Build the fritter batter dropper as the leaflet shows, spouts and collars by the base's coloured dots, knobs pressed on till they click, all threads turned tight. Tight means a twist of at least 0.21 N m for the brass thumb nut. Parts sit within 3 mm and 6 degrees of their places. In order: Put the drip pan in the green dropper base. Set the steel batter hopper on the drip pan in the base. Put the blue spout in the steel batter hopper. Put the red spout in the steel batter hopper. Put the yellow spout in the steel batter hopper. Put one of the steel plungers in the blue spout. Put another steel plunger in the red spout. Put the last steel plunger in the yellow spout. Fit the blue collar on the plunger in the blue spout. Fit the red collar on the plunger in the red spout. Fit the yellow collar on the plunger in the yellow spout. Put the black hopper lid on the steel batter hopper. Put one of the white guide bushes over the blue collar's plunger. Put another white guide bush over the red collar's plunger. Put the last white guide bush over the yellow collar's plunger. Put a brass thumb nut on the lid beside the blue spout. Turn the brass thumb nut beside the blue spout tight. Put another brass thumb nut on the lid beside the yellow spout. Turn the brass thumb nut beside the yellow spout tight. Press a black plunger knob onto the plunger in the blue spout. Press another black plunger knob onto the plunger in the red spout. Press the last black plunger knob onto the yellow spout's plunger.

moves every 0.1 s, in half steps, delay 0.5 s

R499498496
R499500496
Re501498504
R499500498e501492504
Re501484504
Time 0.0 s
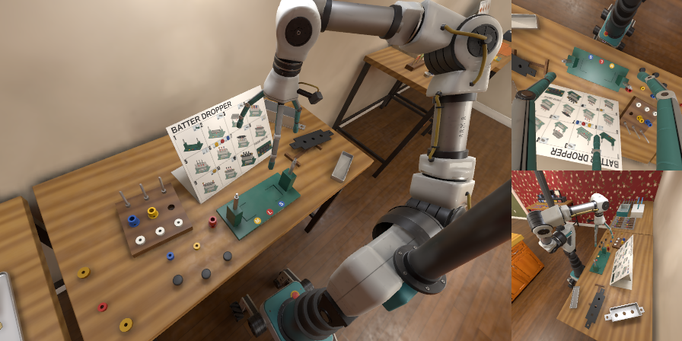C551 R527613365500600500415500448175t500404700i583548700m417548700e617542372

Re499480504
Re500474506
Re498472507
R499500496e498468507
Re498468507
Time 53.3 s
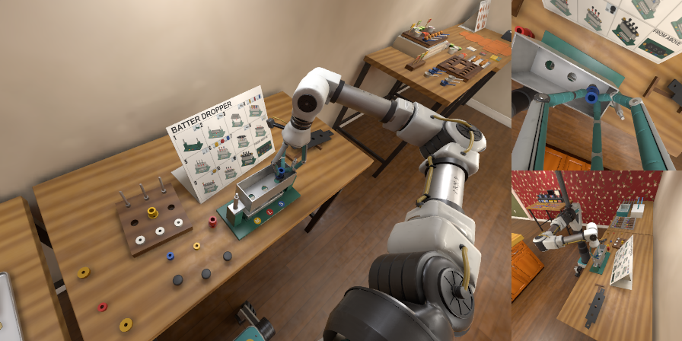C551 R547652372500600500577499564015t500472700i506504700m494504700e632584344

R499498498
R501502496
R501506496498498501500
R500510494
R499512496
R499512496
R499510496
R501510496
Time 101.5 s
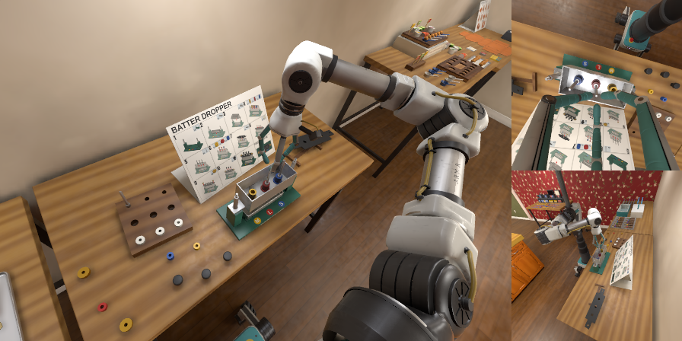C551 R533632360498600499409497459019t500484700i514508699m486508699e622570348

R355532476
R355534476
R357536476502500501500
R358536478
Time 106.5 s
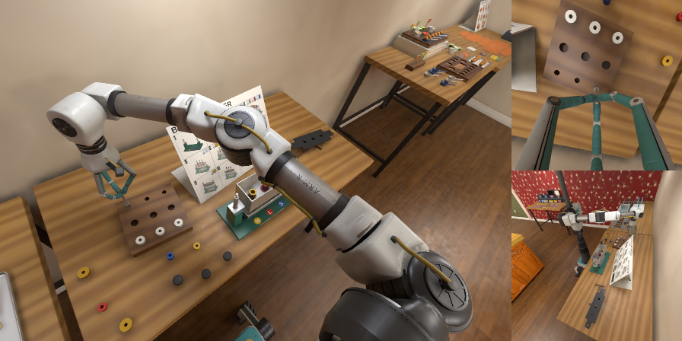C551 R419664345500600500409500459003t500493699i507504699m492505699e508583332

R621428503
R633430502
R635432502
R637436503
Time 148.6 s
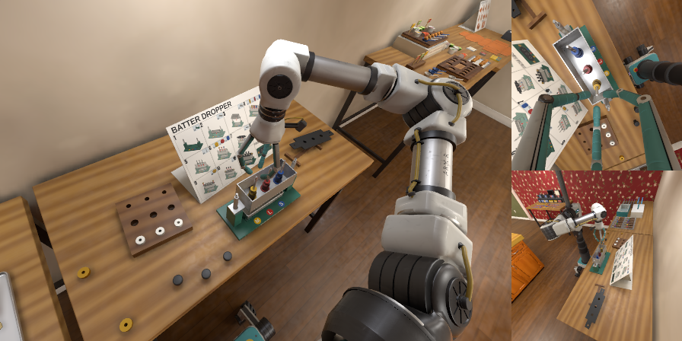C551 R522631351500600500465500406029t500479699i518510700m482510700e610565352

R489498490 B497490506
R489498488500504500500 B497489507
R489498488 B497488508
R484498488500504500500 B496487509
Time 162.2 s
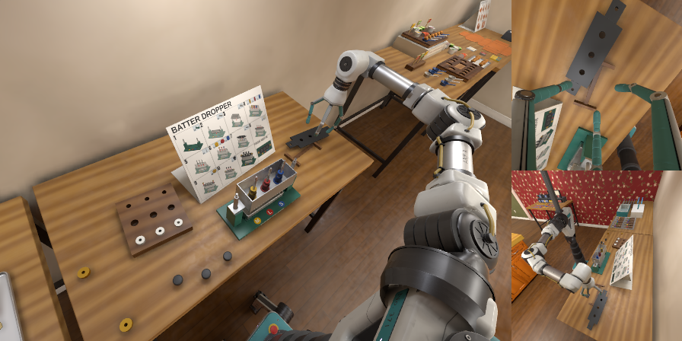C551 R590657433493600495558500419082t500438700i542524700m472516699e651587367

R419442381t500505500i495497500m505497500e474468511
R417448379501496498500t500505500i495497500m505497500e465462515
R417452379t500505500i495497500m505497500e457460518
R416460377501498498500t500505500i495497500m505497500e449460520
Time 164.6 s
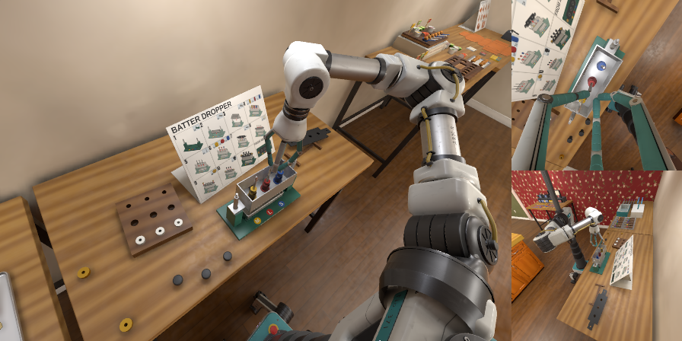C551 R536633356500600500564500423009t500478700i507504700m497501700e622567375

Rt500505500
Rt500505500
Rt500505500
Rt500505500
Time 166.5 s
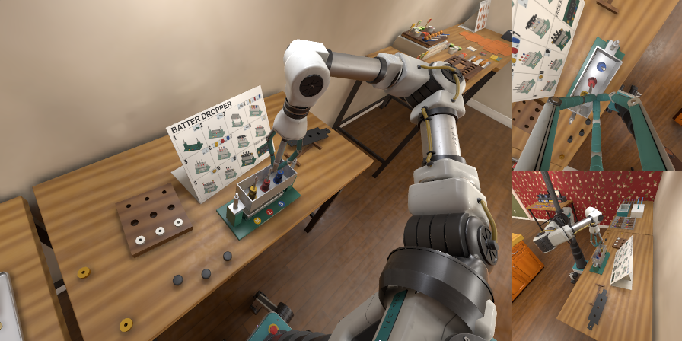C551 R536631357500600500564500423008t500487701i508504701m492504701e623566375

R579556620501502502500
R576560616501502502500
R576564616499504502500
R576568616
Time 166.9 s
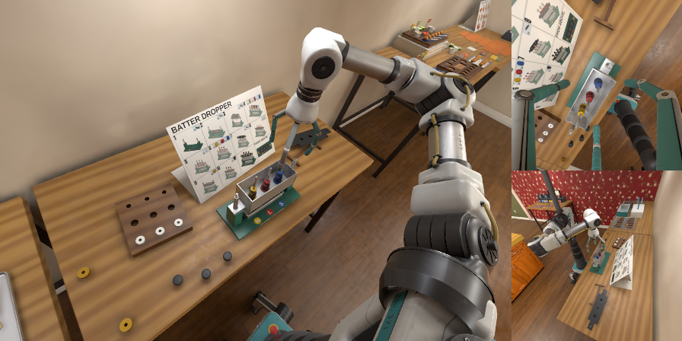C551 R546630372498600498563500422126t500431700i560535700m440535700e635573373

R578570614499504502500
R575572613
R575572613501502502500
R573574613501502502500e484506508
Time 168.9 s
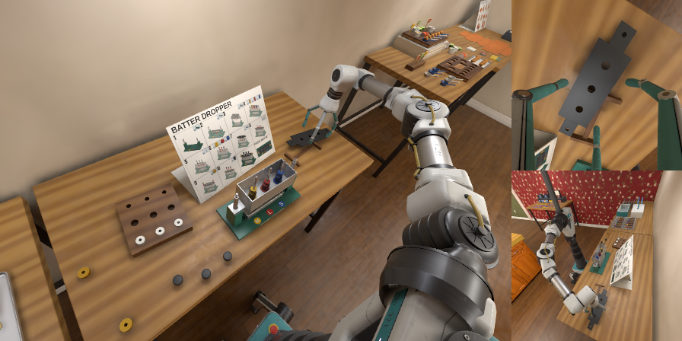C551 R597680454492599493558499419128t500430700i561535700m439535700e635591375

R507538496499502498500
R503532495
R501518496
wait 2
R500496494
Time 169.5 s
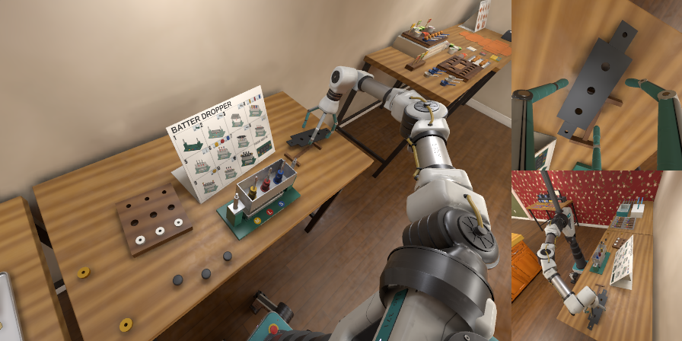C551 R598683454492599493558499418128t500430700i561535700m439535700e634592375

hold
Rt500502500i498499500m502499500
Rt500507500i493496500m507496500
Rt500511500i490495500m510495500
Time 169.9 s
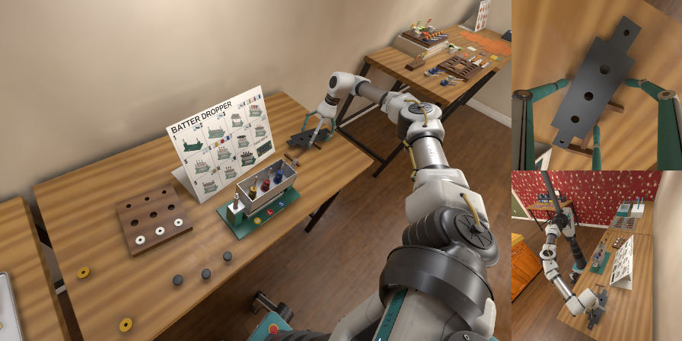C551 R598688454493599492557498418128t500430700i561535700m439535700e633594376

Rt500511500i490495500m510494500
Rt500501500i498499500m502499500
Rt500506500i493495500m508495500
Rt500511500i488492500m513492500
Ri487492499m514492499
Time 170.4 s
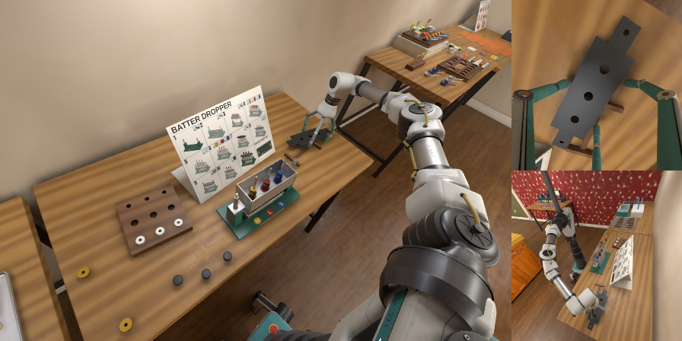C551 R598688454493599493557498418118t500434700i557533700m443532700e633594375

Rt500515499i488491499m512491499
Rt500516499i491491499m508490499
Rt500515499i493490499m506489499
Rt500512500i497491500m503490500
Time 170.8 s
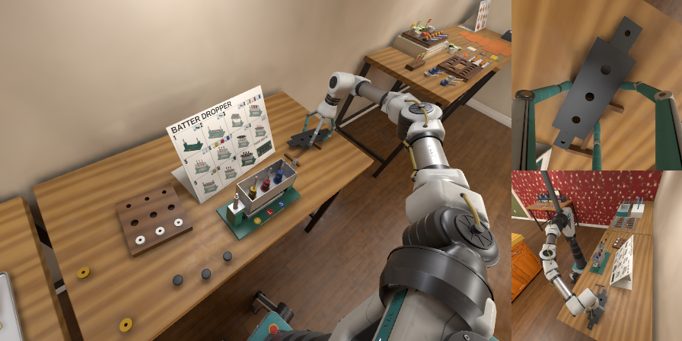C551 R598688454493599493557498418104t500440700i549529700m451529700e633594375

Rt500509500i501493500m499492500
Rt500507500i503495500m498494500
Rt500509500i502494500m499493500
Rt500515500i496490500m504490500
Rt500517499i494489499m506488499
Rt500515499i494488499
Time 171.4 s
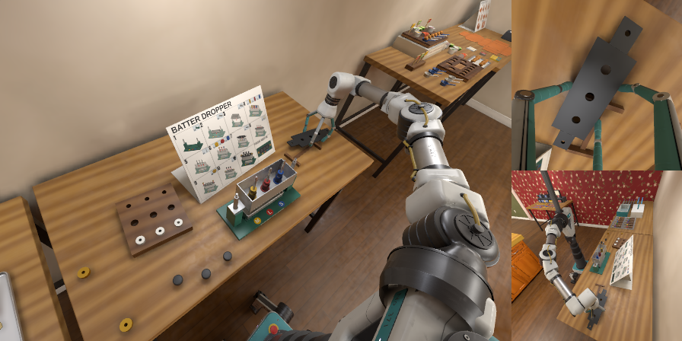C551 R598688454493599492557498418098t500440699i545528700m455528700e633594375

R498494494i496489499
Rt500513500i499491500m501490500
Rt500511501i501494500m499494500
R500494494t500509501i502496500m498496500
Rt500511501i500494500m500494500
Rt500517499i495490499m505490499
Rt500518499i494489499m506489499
R498482492t500516499
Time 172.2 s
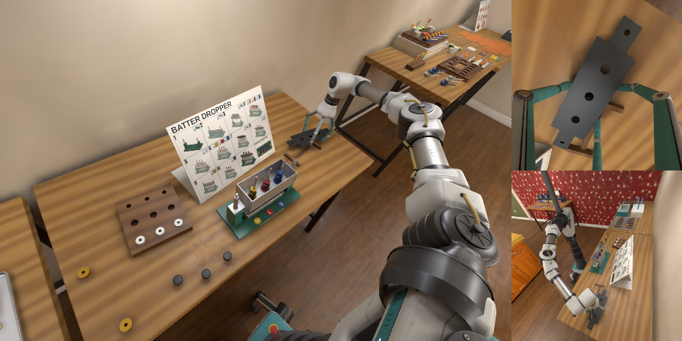C551 R598688454493599492557498418097t500439699i545527700m455527700e633594375

R497460490i496489500
R487434474t500514500i498490500m503490500
R470412448502498499500t500513500i499491500m501491500
R452400422i499492500
R440396406501498498500t500515500i497490500m503490500
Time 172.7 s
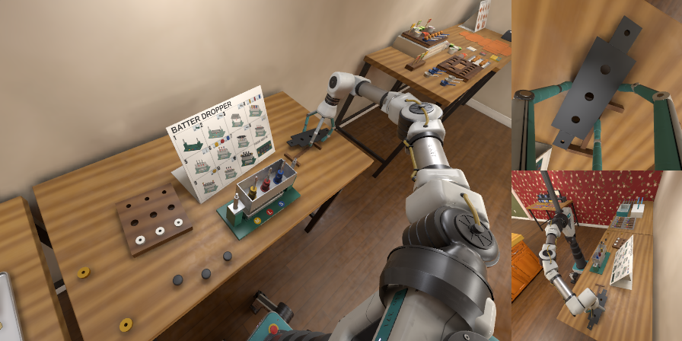C551 R598688454493599492557498418097t500440699i544527699m455527699e633594375

R434400397501498498500t500516500i496489499m504489499
R430404392501496498500
R429408388
R431412386499496498500e510484491
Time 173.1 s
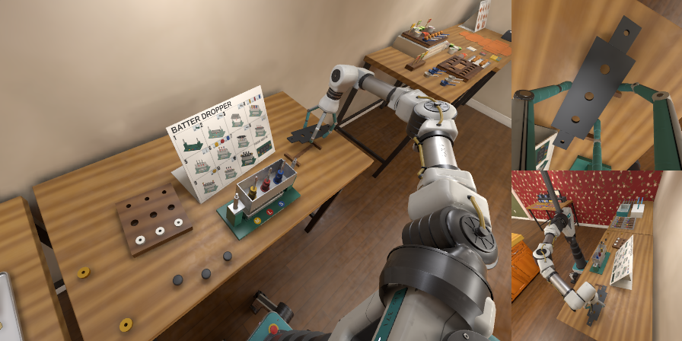C551 R595676448493600493558499418097t500439699i545527700m455527700e638590373

R428416384499498498500e501482498
R426418383501498498500t500515500i498490500m502490500e492478502
R425422381501498498500
R425422381501496498500
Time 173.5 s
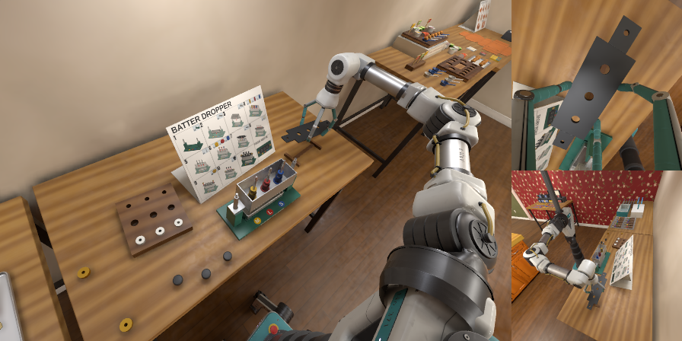C551 R583659430494600495559499419097t500439699i544527700m456527699e648587368

R423426380t500516500i497490499m503489499
R422432378499496498500
R422438376501496498500e451458517
R419444374501496498500e442450517
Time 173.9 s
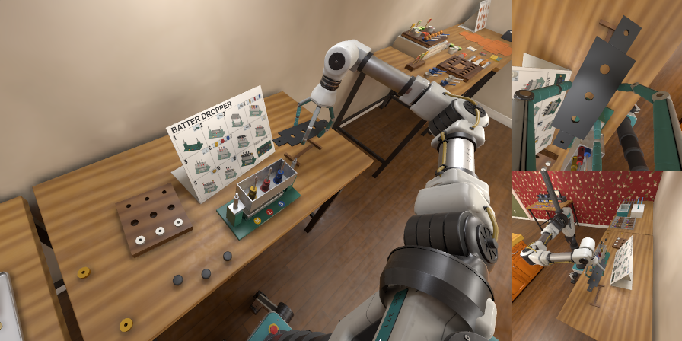C551 R570644410496600497560500420097t500439699i545527700m455527700e650584367

R421456374501498498500e436452517
R421472374501498498500e427452515
R432496390
R446520413499498498500
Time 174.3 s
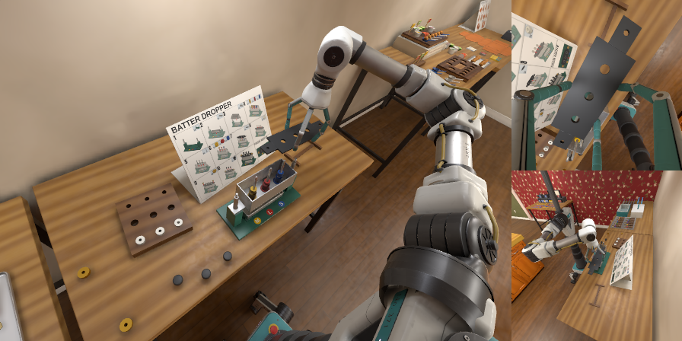C551 R556631388498600498562500421097t500439699i545527700m455527700e644578370

R466536443
R484536471
R496526486
R500514494
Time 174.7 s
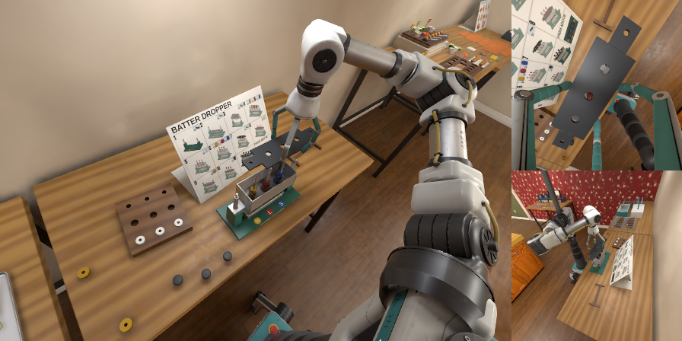C551 R542625366500600500563500422097t500439699i545527700m455527699e631568373

hold
R499500498
R499498498
hold
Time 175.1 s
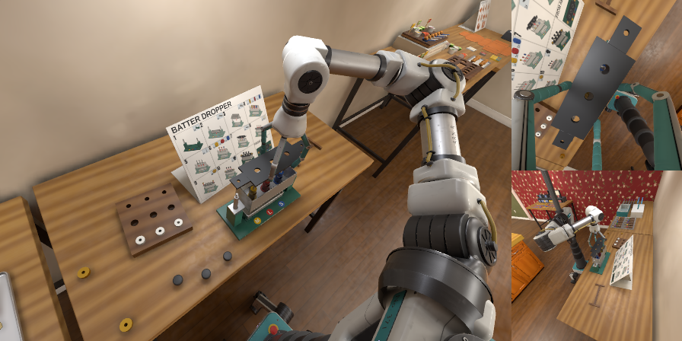C551 R536631356501600500563499423097t500439699i545527700m455527699e622565375

hold
hold
hold
hold
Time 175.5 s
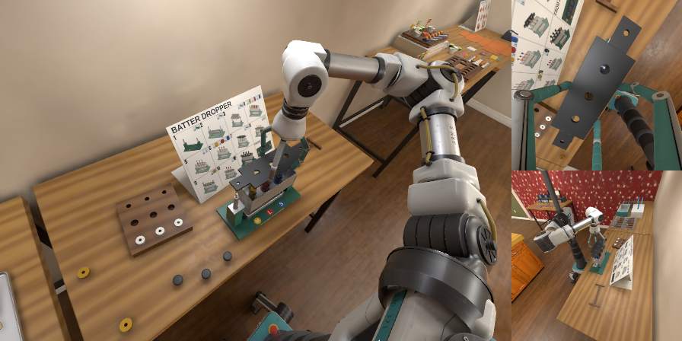C551 R536632356501600499563499423097t500439699i545527700m455527699e622566375

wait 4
R501498498
R501500498
hold
hold
R499496496
hold
R499498496
R499514498502500501500
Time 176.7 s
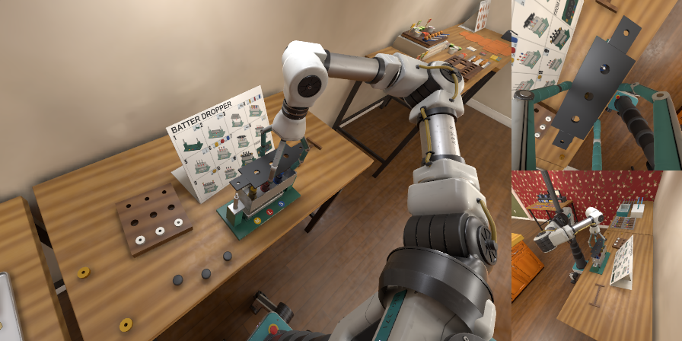C551 R536633356501600499563499423097t500439699i545527700m455527699e622567375

R499532498
R501546498
R501548496
R501542496e506512500
R499530496
R499518496502498499500
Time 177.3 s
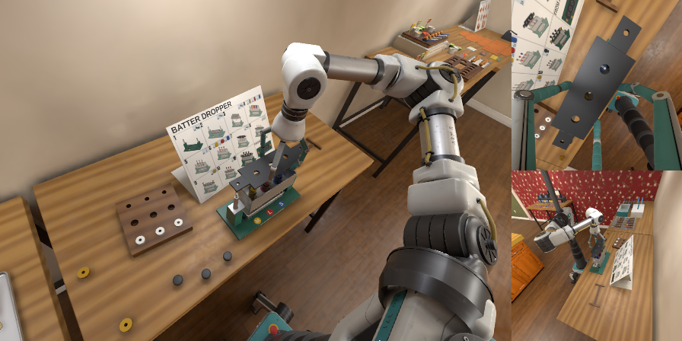C551 R536635356500600500563500423097t500439699i545527700m455527699e622567375

R499510496
R499506498
R501504498
R501502498
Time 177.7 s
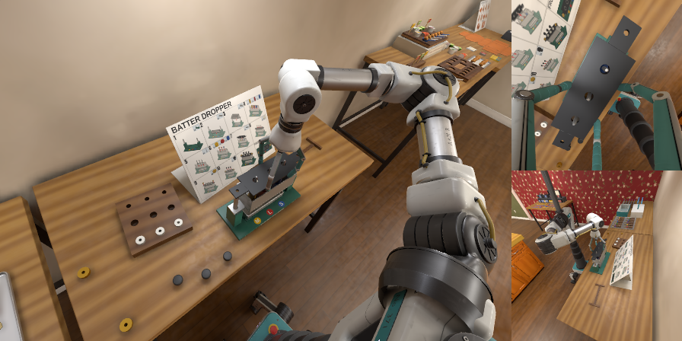C551 R536643357500600500563500423097t500439699i545527700m455527699e622570376

hold
R499498496
hold
hold
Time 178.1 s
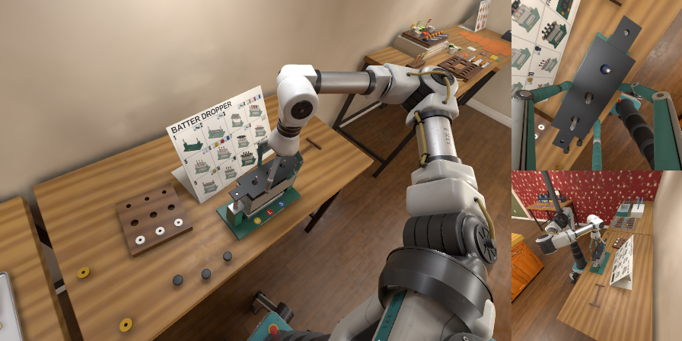C551 R536646357500600501564500423097t500439699i545527700m455527699e622570376

R499504496
R499512496
hold
R501504498
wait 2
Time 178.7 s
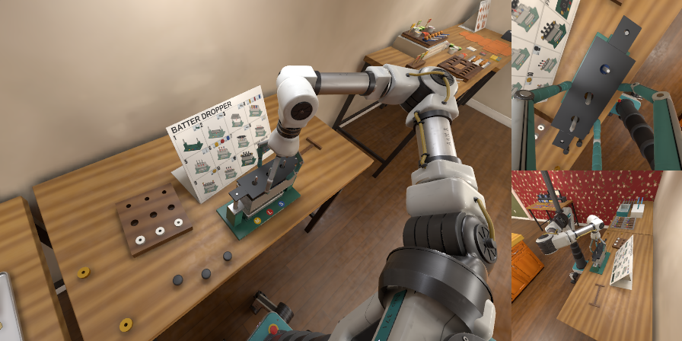C551 R536647357500600501564500423097t500439699i545527699m455527699e622570376

hold
Rt500512500i497492500m503493500
R499496496t500504500i499497500m501497500
Rt500499500i501500500m499500500
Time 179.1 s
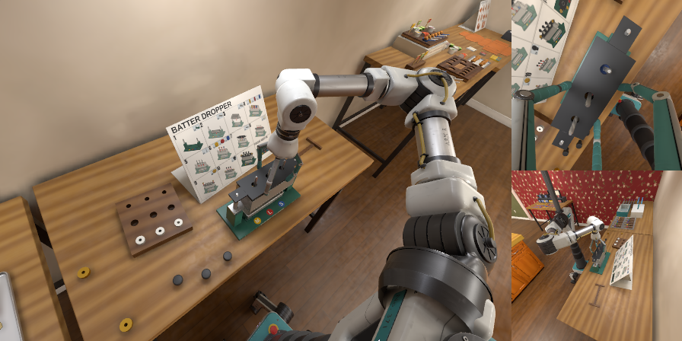C551 R536649357500600501564500423097t500439699i545527699m455527699e622571376

Rt500499500i501501500m499500500
Rt500499500i502501500m498501500
Rt500498500i503501500m497501500
Rt500495500i507503500m493504500
Rt500491500i513506500m487507500
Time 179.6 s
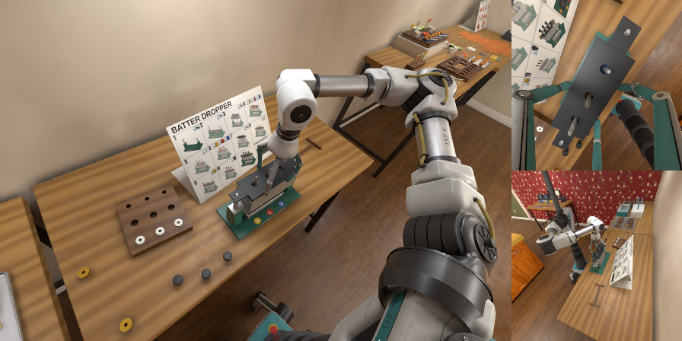C551 R536649357500600501564500423098t500438699i545527700m455527700e622571376

Rt500494500
Rt500499500m494503500
Rt500503500
hold
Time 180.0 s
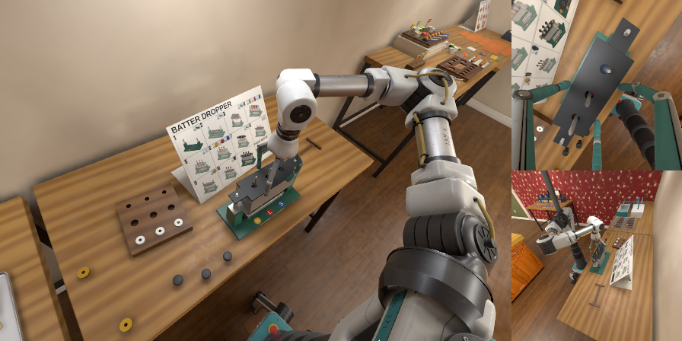C551 R536648357500600501564500423104t500435699i547528700m453528700e622571376

R499492496
R499482496
R501474498
R501480498
hold
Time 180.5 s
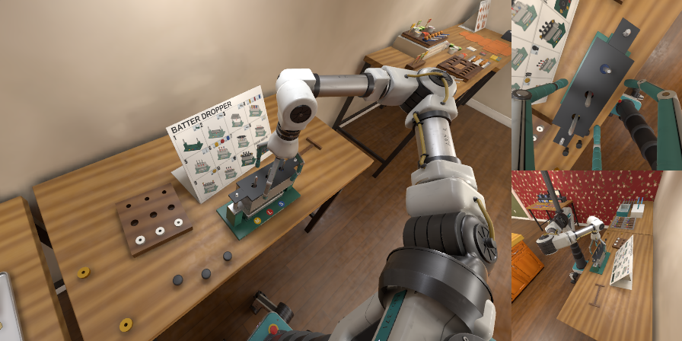C551 R536648357500600501564500423124t500430699i559534700m441535700e622571376

hold
R499496496
hold
R499494496t500504500i498499500m502498500
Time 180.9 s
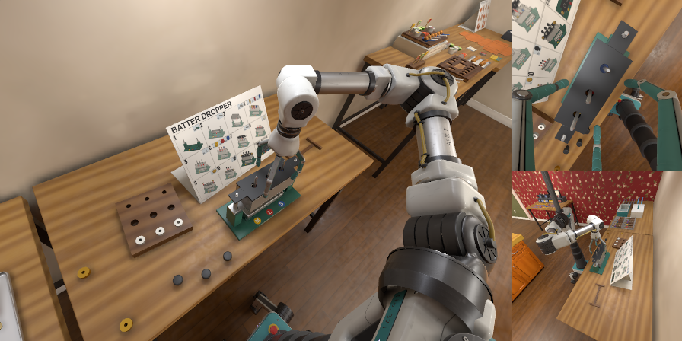C551 R536646357500600501564500423124t500431699i559534700m441535700e622570376

R497474497t500509500i493496500m507496500
R490450494t500513500i490494500m510494500
R472428487t500513500i490494500m510494500
R449424478t500513500i490494500m510494500
R415438469t500512500i490494500m510494500e419450499
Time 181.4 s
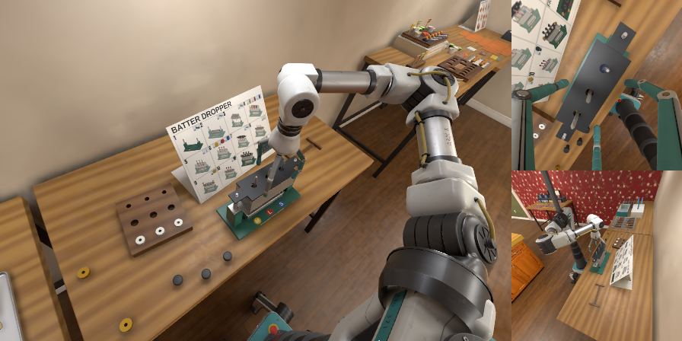C551 R536645357500600501564500423124t500431699i559534700m441535700e622570376

R390460459t500512500i490494500m510494500
R372490453t500512500i490494500m510494500
R367514450t500512500i490494500m510494500
R367536450t500512500i490494500m511494500
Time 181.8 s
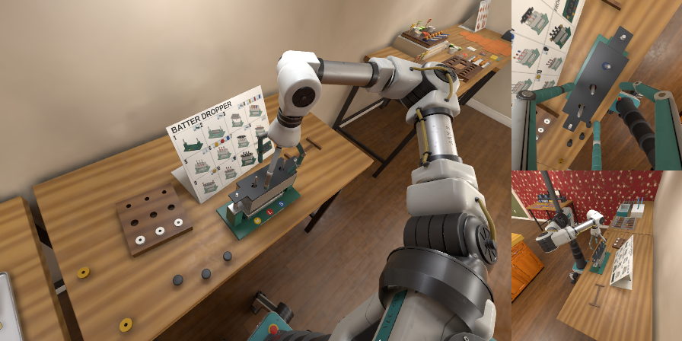C551 R533636356500600501564500423097t500447699i548528700m452528700e620567376

R369550452t500505500i489494500m511494500
R376564454t500505500i495497500m505497500e380520478
R381574457t500503500i495497500m505497500e385526472
R388584459t500504500i496498499m504497499
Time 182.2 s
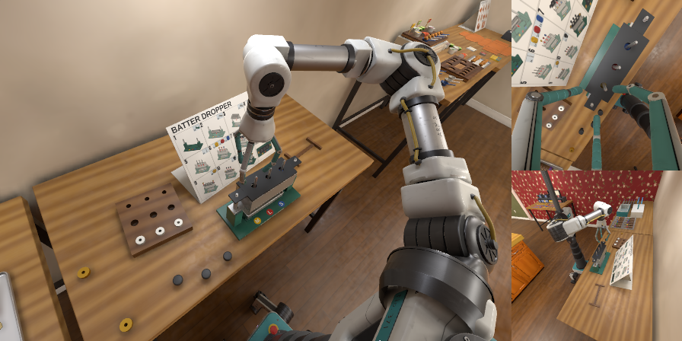C551 R513630349501600501564500423066t500463699i535520700m465520700e600559375

R395594462t500507498i490494497m510494497
R406604465t500501500i499500500m501500500
R420610469t500498501i502501501m498502501
R442604476
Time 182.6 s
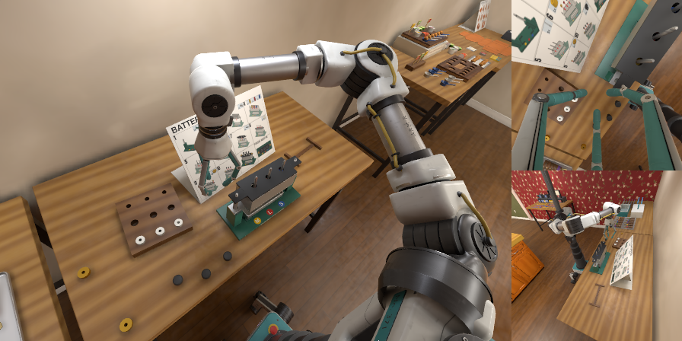C551 R489640340501600501564500423043t500472699i525514700m475514700e574560371

R465588484
R483562492m499500500
R492538494
R497520497
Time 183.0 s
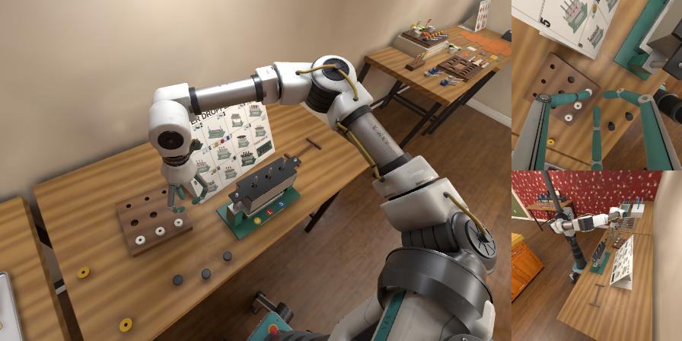C551 R470658334501600501564500423032t500477699i519511699m481511699e553568365

R499510498
hold
R501500498
hold
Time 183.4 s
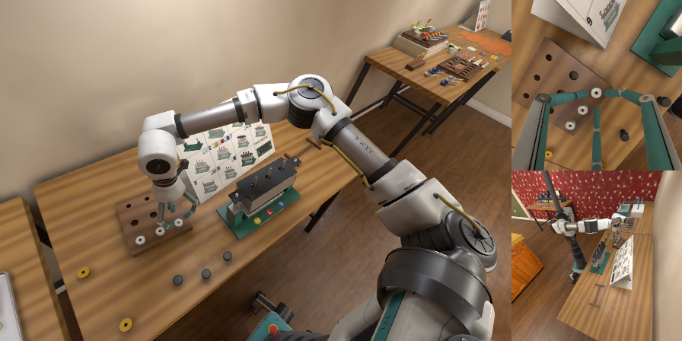C551 R463674331501600501564500423037t500474700i522513699m478513699e544578361

hold
hold
R501514498498502501500
R503530497
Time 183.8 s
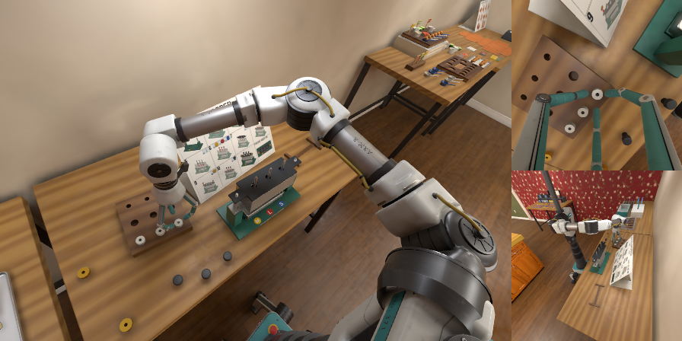C551 R463676332500600501564501423038t500474700i522513699m478513699e544580361

R503540497498502501500
R501534498
R501522496
hold
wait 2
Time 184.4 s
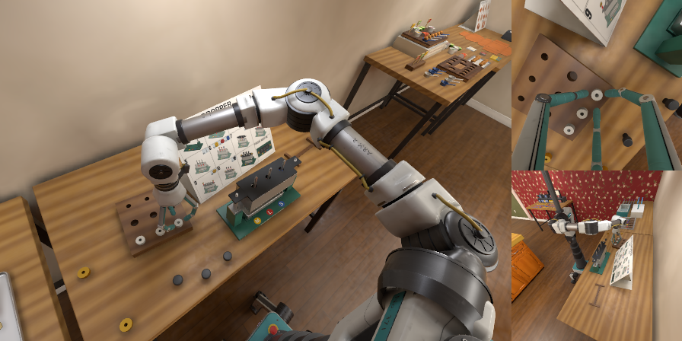C551 R463678331500600500564500423038t500474700i522513699m478513699e544581361

R499498498t500503500i498499500m502499500
Rt500509500i493496500m507496500
Rt500503499i497498499m503498499
Rt500507498i492495498m508495498
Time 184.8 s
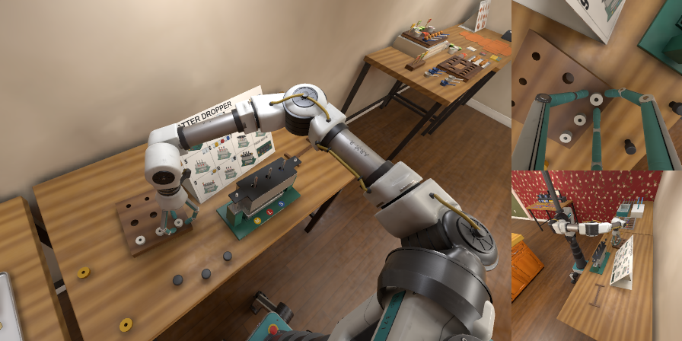C551 R464683331500600500563500423038t500474700i522513699m478513699e544584361

Rt500509497i489494496m511494496
Ri490494497m510494497
R501494498
R501472498
R501442498
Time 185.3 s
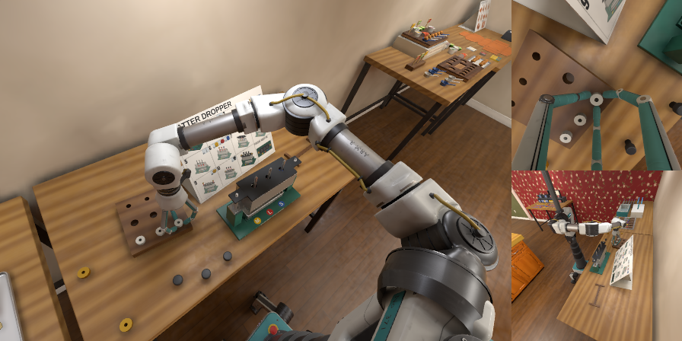C551 R463683331500600500563500423026t500481700i517510699m483510699e544584361

R513410503e523448508
R527390509
R556384523
R581386532
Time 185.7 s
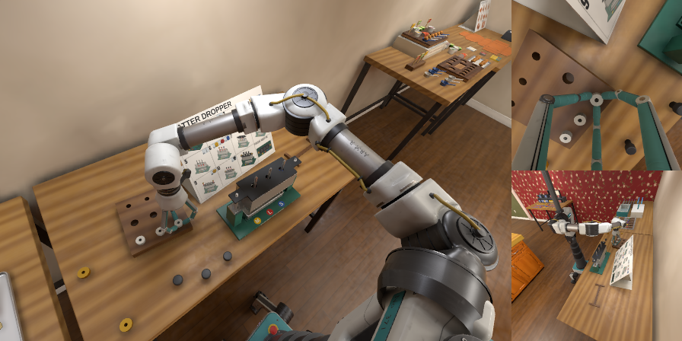C551 R464683331500600500563500423021t500483698i514509698m485508698e544584361

R602394541
R612402547
R617410550
R621418551e630468530
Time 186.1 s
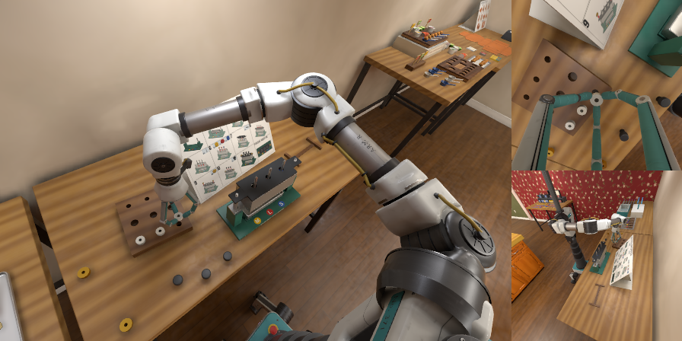C551 R466670332500600500563500423021t500483698i514509698m485508698e547576363

R623424552
R625428552
R627434551
R628438553
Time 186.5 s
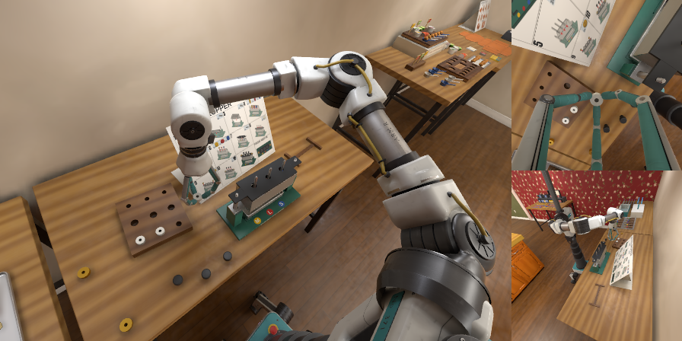C551 R482650340499600500563500423021t500483698i514509698m485508698e566565370

R630442555e642514496
R630448555m509496498e638520489
R618462549
R599476540
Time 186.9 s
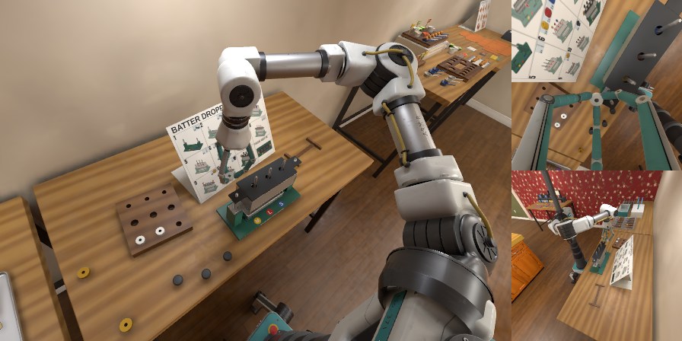C551 R505636350499600500563500423021t500483698i514509698m485508698e591561375

R567492528
R539502515
R518506504
R506506500
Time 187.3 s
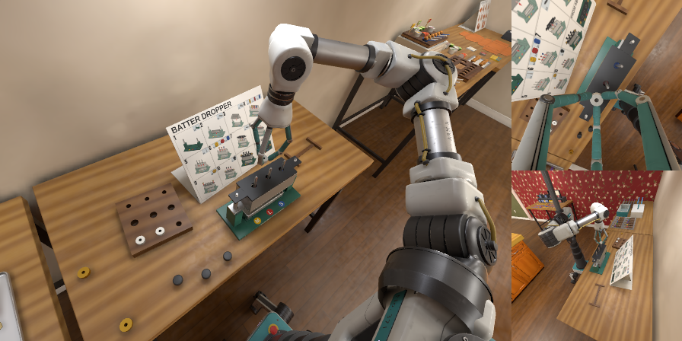C551 R529626361499600499563500423021t500483698i514509698m485509698e617563375

hold
hold
hold
Rt500506499m509495497
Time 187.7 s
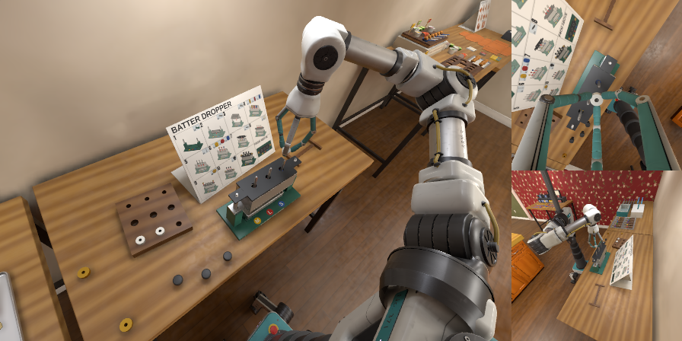C551 R543623368499600499563500423021t500483698i514509698m485509699e631568373

hold
hold
hold
R502514499
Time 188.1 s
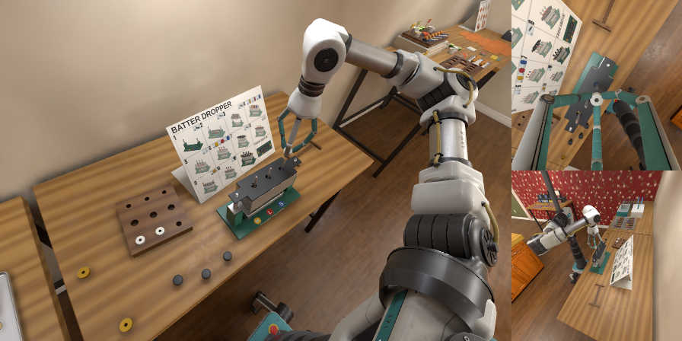C551 R544624368500600499563500423021t500483698i514509698m485509699e631568373

R503530503502498501500
R505544503
R504544501
R502538499
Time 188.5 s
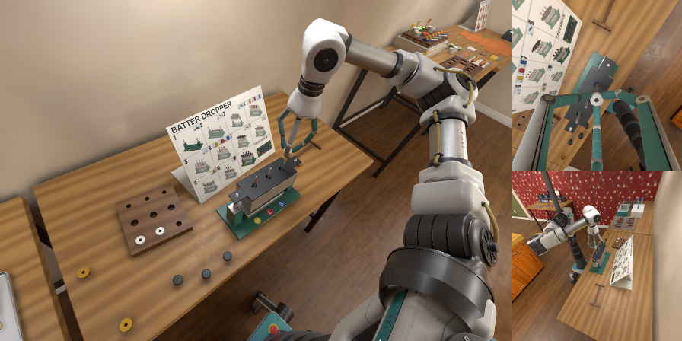C551 R544624368500600499563500423021t500483699i514508698m485509699e631568373

R499526498
R499514498
hold
hold
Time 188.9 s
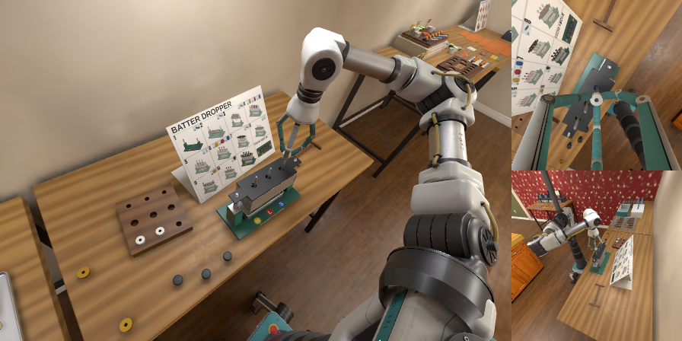C551 R545630369499600500564501423021t500483699i514508698m485509699e633570373

hold
R499514496
R497532497e506504498
R498546499e508512500
